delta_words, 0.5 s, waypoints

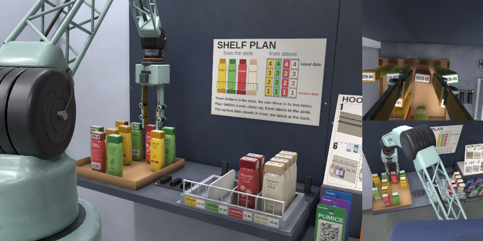R -113 280 1449, 0 100 0, 79 0 -61, 62. Base. Camera 453, 0 18 98, 100 -2 0

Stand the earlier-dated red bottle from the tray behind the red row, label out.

R down 6 tipaway 0 close 3 B500500500
